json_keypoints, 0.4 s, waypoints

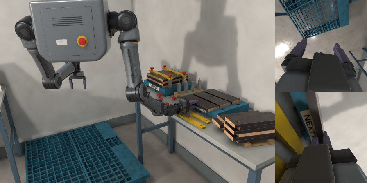R 289 -642 919, 50 -87 0, 0 0 100, 18. L 525 214 977, 0 0 -100, 0 -100 0, 94. Base. Camera -1071 -361 1501, 94 7 -34, 6 -100 -5
{"right": {"points": [228.7, -537.9, 919.2, 288.6, -641.8, 900.1, 288.6, -641.9, 937.8]}, "left": {"points": [524.7, 213.5, 1096.8, 524.7, 156.5, 976.8, 524.7, 270.5, 976.7]}, "base": [0.0, 0.0, 0.000]}

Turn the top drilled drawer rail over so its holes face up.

{"right": {"points": [224.8, -530.2, 981.6, 286.1, -633.3, 967.1, 283.1, -635.2, 995.5]}, "left": {"points": [524.7, 213.4, 1096.7, 524.7, 156.4, 976.7, 524.7, 270.4, 976.7]}, "base": [-0.1, -0.1, 0.000]}
